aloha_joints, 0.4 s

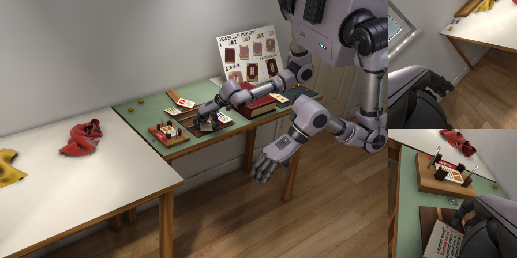R joints -23 1 99 -20 -44 35, 331 -317 14, 0 0 -100, 91 -40 0, 33, tips 14 13 114, 24 80 115, 5 43 71, -11 40 63, -27 38 57. L joints -14 9 138 5 -87 6, 370 290 237, 0 0 -100, -100 0 0, 96, tips 15 12 123, 26 -105 124, 5 -106 125, -16 -106 122, -40 -102 103. Torso joints 677. Base. Camera 972 1117 1039, -31 -77 -55, -94 35 4
[-0.243, 0.151, 2.408, 0.095, -1.514, 0.112, 1.00, 0.015, 0.012, 0.123, 0.026, -0.105, 0.124, 0.005, -0.106, 0.125, -0.016, -0.106, 0.122, -0.040, -0.102, 0.103, -0.405, 0.022, 1.735, -0.341, -0.766, 0.609, 0.35, 0.014, 0.013, 0.114, 0.024, 0.080, 0.115, 0.005, 0.043, 0.071, -0.011, 0.040, 0.063, -0.027, 0.038, 0.057, 0.677, 0.000, 0.000, 0.000]

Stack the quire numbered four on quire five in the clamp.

[-0.243, 0.151, 2.408, 0.095, -1.514, 0.112, 1.00, 0.015, 0.012, 0.123, 0.026, -0.105, 0.124, 0.005, -0.106, 0.125, -0.016, -0.106, 0.122, -0.040, -0.102, 0.103, -0.406, 0.023, 1.782, -0.320, -0.805, 0.577, 0.19, 0.017, 0.032, 0.110, 0.023, 0.062, 0.111, 0.005, 0.043, 0.066, -0.011, 0.040, 0.058, -0.027, 0.038, 0.055, 0.677, 0.000, 0.000, 0.000]
